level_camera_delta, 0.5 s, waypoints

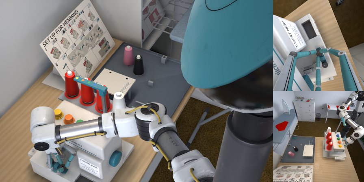R -284 1353 898, 9 99 6, -99 9 -8, 18, tips 0 -15 199, 15 3 198, -14 7 200. Base. Camera 2243, 0 72 69, 100 0 0

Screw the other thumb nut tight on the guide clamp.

R500504502514648510501t500500500i495511502m501501499 B500500500
